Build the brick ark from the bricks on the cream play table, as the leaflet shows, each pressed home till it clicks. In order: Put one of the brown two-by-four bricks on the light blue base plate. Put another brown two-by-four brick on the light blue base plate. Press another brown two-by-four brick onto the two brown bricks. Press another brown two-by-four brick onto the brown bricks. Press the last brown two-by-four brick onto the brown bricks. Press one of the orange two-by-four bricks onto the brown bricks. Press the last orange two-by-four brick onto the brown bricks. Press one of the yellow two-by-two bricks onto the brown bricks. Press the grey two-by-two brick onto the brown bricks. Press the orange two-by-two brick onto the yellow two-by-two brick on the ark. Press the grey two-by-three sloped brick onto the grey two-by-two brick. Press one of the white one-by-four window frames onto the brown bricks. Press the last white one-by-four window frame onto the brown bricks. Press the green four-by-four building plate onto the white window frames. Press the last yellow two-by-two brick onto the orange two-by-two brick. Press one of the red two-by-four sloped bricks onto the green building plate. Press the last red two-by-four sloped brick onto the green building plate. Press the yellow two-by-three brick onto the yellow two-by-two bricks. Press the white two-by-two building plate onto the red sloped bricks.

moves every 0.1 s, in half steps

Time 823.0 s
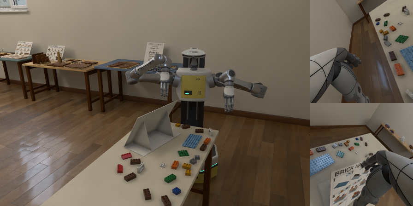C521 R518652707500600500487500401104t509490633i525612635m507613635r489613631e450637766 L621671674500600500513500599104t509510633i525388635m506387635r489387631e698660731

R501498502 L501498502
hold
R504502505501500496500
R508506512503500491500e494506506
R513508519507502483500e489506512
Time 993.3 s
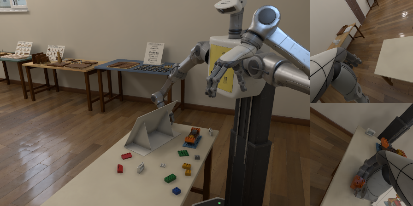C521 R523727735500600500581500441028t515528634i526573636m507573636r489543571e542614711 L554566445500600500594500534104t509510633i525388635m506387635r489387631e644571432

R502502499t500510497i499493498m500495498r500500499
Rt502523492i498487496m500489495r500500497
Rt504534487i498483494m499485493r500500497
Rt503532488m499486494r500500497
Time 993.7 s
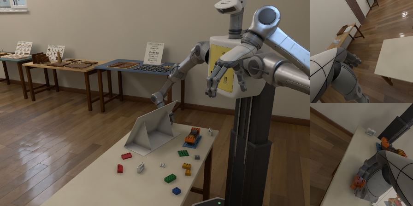C521 R523727735500600500581500441026t515529633i525571635m507571634r489543568e542614711 L555566445500600500594500534104t509510633i525388635m506387635r489387631e644571432

Rt503532488i498483495m499485495r500500497
Rt503532488r500500497
R502496499t503532488r500500497
R502486499t503532488r500501497
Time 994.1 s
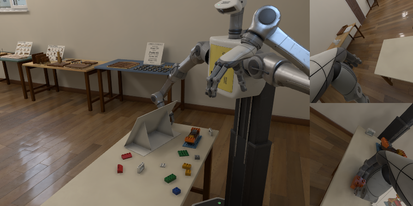C521 R523727734500600500581500441026t515529633i525571635m506571635r489543564e542614711 L555566445500600500594500534104t509510633i525388635m506387635r489387631e644571432

R502472499t503531489r500501497
R503450501t503530489m500486494
R502438499t502529490i498484495r500501498
R502454499t502528490
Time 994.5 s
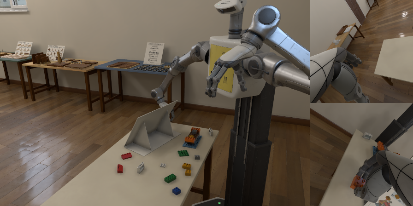C521 R523717734500600501581501441026t515529634i525571635m507571635r489545561e543602718 L555566445500600500594500534104t509510633i525388635m506387635r489387631e644571432

Rt502528490i498485495m499487495r500502499
Rt502528491
Rt502528491
Rt502527491
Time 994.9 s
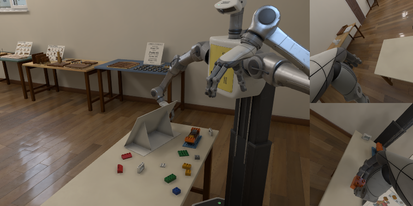C521 R523716734500600500581500441026t515529634i525571635m507571635r489546561e543600719 L554566445500600500594500534104t509510633i525388635m506387635r489387631e644571432

Rt502528491e506506500
Rt502528491i499486496e519514500
Rt502528491e521518499
Rt502528490e520520497
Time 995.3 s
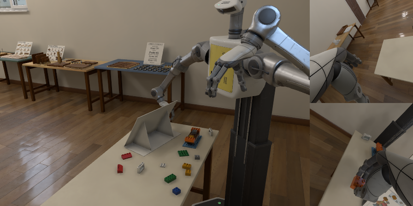C521 R523716734500600500581500441026t515529634i526571635m507571635r489546561e546602719 L555566445500600500594500534104t509510633i525388635m506387635r489387631e644571432

Rt502527491e520520497
Rt502527491m499488495e522522497
Rt502527491e520522496
Rt502527491e517518494
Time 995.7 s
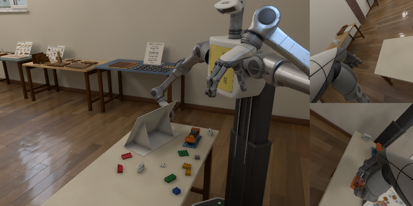C521 R523716734500600500581500441026t515529634i526571635m507571635r489546561e551606719 L554566445500600500594500534104t509510633i525388635m506387635r489387631e644571432

Rt502527491
Rt502527491
Rt502527491
Rt502527491
Rt502527491
R511500501500504500500t502527491
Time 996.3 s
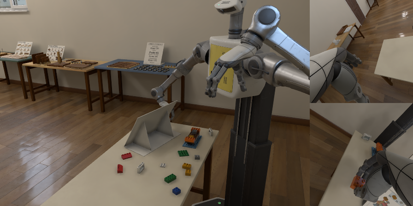C521 R523716734500600500581500441026t515529634i526571635m507571635r489546561e552608718 L554566445500600500594500534104t509510633i525388635m506387635r489387631e644571432

R528504501500512500500t502527491
R549510501500522500500t502527491
R563516498500532500500t502527491
R570520496500536500500t502527491
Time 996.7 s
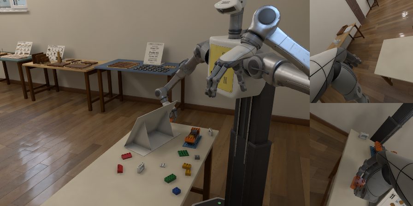C521 R531718735500600500571500429026t515529634i526571635m507571635r489546561e559608720 L554566445500600500594500534104t509510633i525388635m506387635r489387631e644571432

R567520492501538502500t502527491
R561518488501538502500t502527491
R556514484498538501500t502527491
R549512482498538501500t502527491
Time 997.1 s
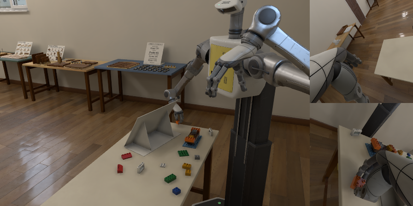C521 R544722732500600500548500412026t515529634i526571635m507571635r489546561e572609720 L555566445500600500594500534104t509510633i525388635m506387635r489387631e644571432

R544510479501538502500t502527490
R537508477501538502500t502527490
R531504473500538500500t502527490
R523502469500536500500t503528490i497485495m499487495
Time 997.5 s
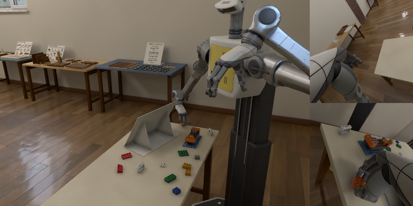C521 R552724727501600501522500402026t515529633i526571635m507571635r489546561e584609720 L555566445500600500594500534104t509510633i525388635m506387635r489387631e644571432

R517498463499536503500t503529490
R510496461499538503500t503529490e561494492
R505494458498538501500t503529490i498484495e559494489
R500490456500538500500t503529490
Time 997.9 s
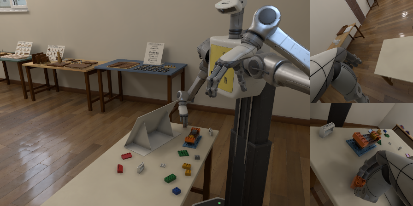C521 R555724720500600500497500400026t515529633i525571635m506571635r489546561e596607719 L555566445500600500594500534104t509510633i525388635m506387635r489387631e644571432

R494488451501538502500t503529490
R490486451499538503500t502529490
R489484449499538503500t502529490
R487484448501536502500t502529490
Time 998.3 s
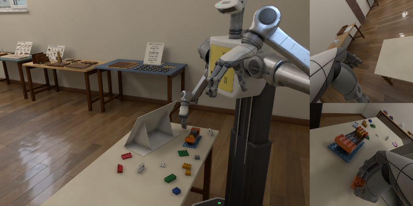C521 R553721709500600500466501406026t515529633i525571635m506571635r489546561e606604718 L555566445500600500594500534104t509510633i525388635m506387635r489387631e644571432

R484484444498536501500t502529490
R481482443498538501500t502529490
R479480444499538503500t502529490
R479480444501538502500t502529490
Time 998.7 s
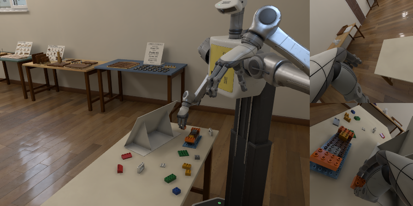C521 R549717697501600500441501419026t515529633i525571635m506571635r489546561e614602716 L555566445500600500594500534104t509510633i525388635m506387635r489387631e644571432

R479478444501538502500t502529490
R481478443499536503500t502529490
R483478442499536503500t502529490
R486480446500538500500t502529490
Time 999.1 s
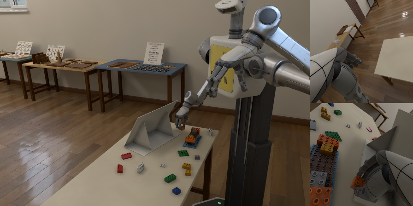C521 R545713685500600500421500438026t515529633i525571635m506571635r489546561e618599715 L555566445500600500594500534104t509510633i525388635m506387635r489387631e644571432

R486480446500538500500t502529490
R489480447501538502500t502529490
R492480450501536502500t501529490
R499482452498536501500t501529490
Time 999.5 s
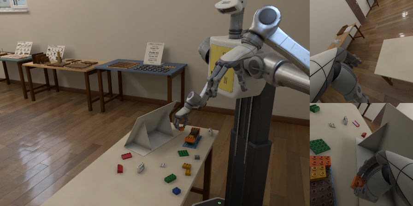C521 R542709674500600501407500463026t515529633i525571635m506571635r489546561e618599715 L555566445500600500594500534104t509510633i525388635m506387635r489387631e644571432

R503484453498536501500t501529490e514516485
R508484455500538500500t501529490
R514486460501538502500t501529490
R519488462501538502500t501529490
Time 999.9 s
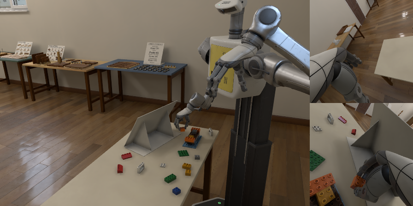C521 R544705664500600500400500490026t515529633i525571635m506571635r489547561e624603710 L555566445500600500594500534104t509510633i525388635m506387635r489387631e644571432

R524490465500536500500t501529490
R529492467502536499500t501529490e552528441
R534496470502538499500t501529490
R537502473500536500500t501529490
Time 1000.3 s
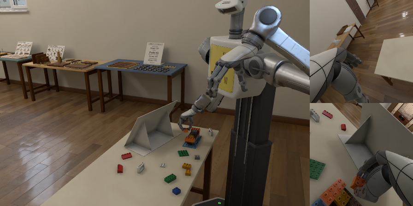C521 R550703657500600500402500519026t515529633i525571635m506571635r489547561e636609696 L555566445500600500594500534104t509510633i525388635m506387635r489387631e644571432

R537508477500532500500t501529490
R533516485500526500500t501529490
R525522492500516500500t501529490
R514522497500510500500t500529490
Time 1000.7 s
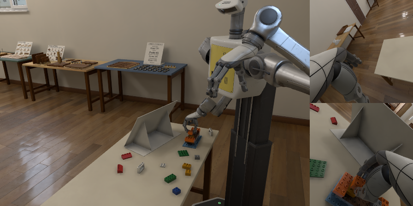C521 R557706653500600500407500537026t515529633i525571635m506571635r489547561e646612682 L555566444500600500594500534104t509510633i525388635m506387635r489387631e644571432

R504512501t500529490
Rt500529490
Rt500529490
Rt500529490
Rt500529490
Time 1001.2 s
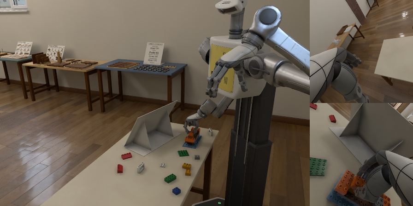C521 R558708653500600500408500539026t515529633i525571635m506571635r489547561e646613680 L555566445500600500594500534104t509510633i525388635m506387635r489387631e644571432

Rt500529490
R499500503t500529490
R497502503t500529490
Rt500529490e494500508
Rt500529490i499485495
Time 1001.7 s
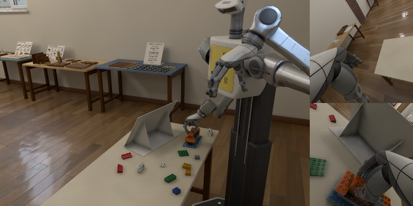C521 R557708653500600500408500539026t515529633i525571635m506571635r489547561e646613681 L555566445500600500594500534104t509510633i525388635m506387635r489387631e644571432

Rt500529490
Rt500528490
R501502502t500528490
R502504506500502500500t500528490
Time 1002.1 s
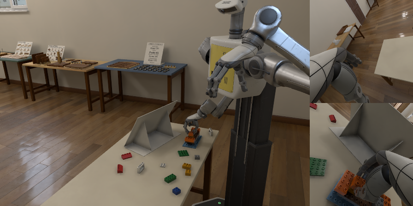C521 R558708653500600500408500539026t515529633i526571635m506571635r489546561e645613681 L555566445500600500594500534104t509510633i525388635m506387635r489387631e644571432

R502506506t500529490
R501506504t500529490
R499506503t500529490
R499508503t499528490
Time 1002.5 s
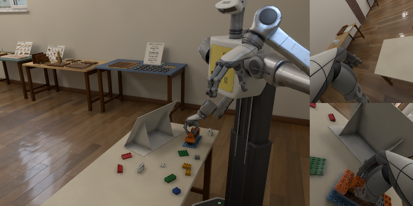C521 R558710654500600500408500539026t515529633i526571635m506571635r489546561e646613681 L555566445500600500594500534104t509510633i525388635m506387635r489387631e644571432

Rt499528490
Rt499528490
Rt499529490
Rt499529489
Rt499529489
R501498502500504500500t499529490
R499496503t499529489i498485495m500486494
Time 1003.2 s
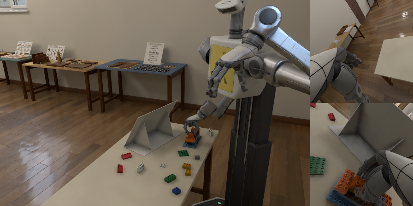C521 R558710654500600500409500540026t515529633i526571635m506571635r489547561e646614680 L555566445500600500594500534104t509510633i525388635m506387635r489387631e644571432

R498498501500504500500t499529489
R498504501t499529490
R501510502t499529490
R501512502t499528490m499487495
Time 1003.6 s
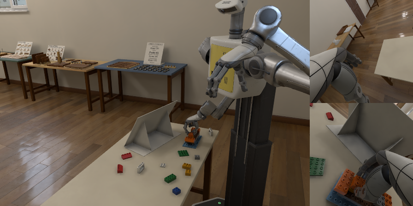C521 R558710654500600500409500542026t515529633i526570635m507571635r489547561e646614679 L555566445500600500594500534104t509510633i525388635m506387635r489387631e644571432

R501514502t499528490
R501518502t499528490
R501516502t500529490
R501512502t500531489m499487495
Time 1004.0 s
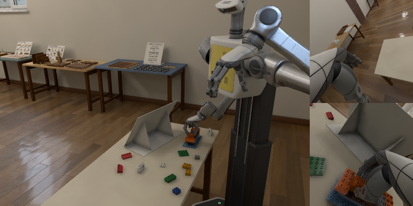C521 R558712654499600500409499542025t515529633i526570635m507571634r489547561e646615678 L555566445500600500594500534104t509510633i525388635m506387635r489387631e644571432

R501506502t503532488i497484495m499485494
R501500502t503533488i497483495
R501500502t503533488
R501500502t503533488
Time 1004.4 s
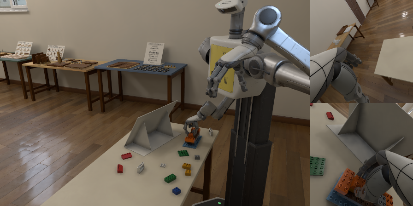C521 R558711654500600500409500542026t515529633i525570635m507571634r489547561e646615678 L555566445500600500594500534104t509510633i525388635m506387635r489387631e644571432

Rt503532488i498484494m499486494
Rt503530489
Rt503529490i498485495m499487495
Rt502524493i499488497m499489496
Rt501509498i500495499m500496499
Rt500499500i499500500m501500500
Ri499501500
Rm500501500
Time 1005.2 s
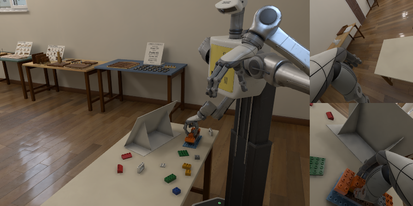C521 R558711654500600500409500542030t515526634i525572636m507573635r489547561e646615678 L555566445500600500594500534104t509510633i525388635m506387635r489387631e644571432

Rt500500499i500501500
Rt500498500i500502500m499503500
Rt499494500i500507500m499507500r500499503
Rt499492501i500510500m500510500r500499506
Rt499491500i501511500m500511500r500499506
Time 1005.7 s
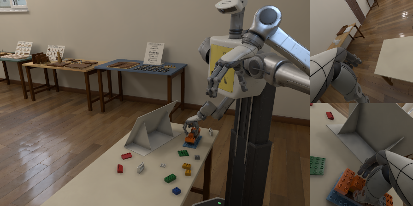C521 R558711654500600500409500542046t513520634i525581636m507582635r489545565e646615678 L555566445500600500594500534104t509510633i525388635m506387635r489387631e644571432

Rt499494500m500507500r500499506
Ri500504500r500498505
hold
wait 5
R498498501
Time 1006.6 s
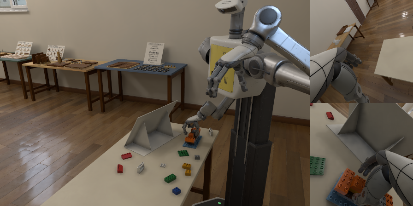C521 R558711654500600500409500542055t513515634i525587636m507587635r489543571e646615678 L555566445500600500594500534104t509510633i525388635m506387635r489387631e644571432

R498478501498498501500
R498456501498496501500e505476522
R492452494500486500500e494474538
R484460489500474500500e479480551
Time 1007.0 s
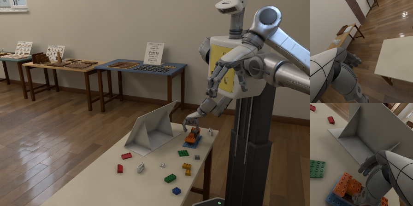C521 R557704653499600500407500538055t513515634i525587636m507587635r489543571e646611683 L555566445500600500594500534104t509510633i525388635m506387635r489387631e644571432

R480480485500466500500e466488556
R478498484500464500500
R476508485500464500500
R478510484499464498500
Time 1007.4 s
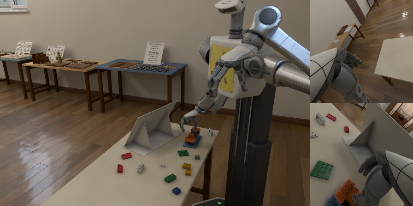C521 R553702649500600501401499513055t513515634i525587636m507587635r489543571e638610694 L555566445500600500594500534104t509510633i525388635m506387635r489387631e644571432

R480508485497468499500
R484506489498472501500
R487504492500478500500
R492504494500484500500
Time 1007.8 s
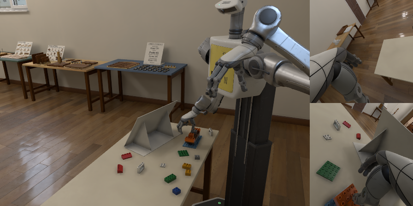C521 R549704646500600501400500491055t513515634i525587636m507587635r489543571e629610702 L555566445500600500594500534104t509510633i525388635m506387635r489387631e644571432

R495502497
hold
hold
B501501499
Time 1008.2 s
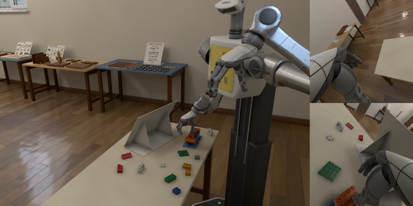C521 R548704646500600500401500488055t513515634i525587636m507587635r489543571e627611703 L555566445500600500594500534104t509510633i525388635m506387635r489387631e644571432

R500500500499498498500 B504506493
B509513485
R497498499500500500500 B515520477
B520526469
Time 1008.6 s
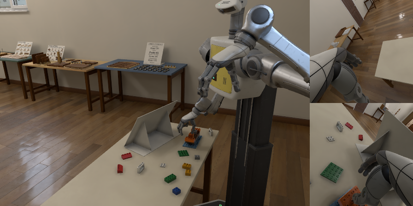C521 R550704642500600500400500493055t513515634i525587636m507587635r489543571e629610697 L546566442499600500596501530104t509510633i525388635m506387635r489387631e636571425

B525533462
B530539455
B534544449
B538547443
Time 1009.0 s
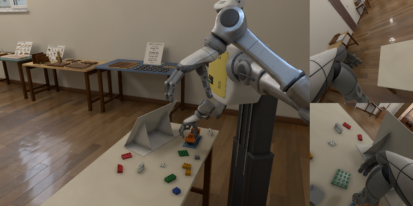C521 R551704629500600500400500507055t513515634i525587636m507587635r489543571e637610674 L519566431500600500599500516104t509510633i525388635m506387635r489387631e609571404

B540550439
B542553437
R498502501 B544556434
B545555434
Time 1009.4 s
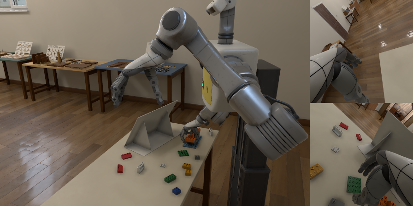C521 R550704612500600500403500526055t513515634i525587636m507587635r489543571e644610641 L481566423500600500600500497104t509510633i525388635m506387635r489387631e565571380

B545555433
B544554435
B541552438
B539550441
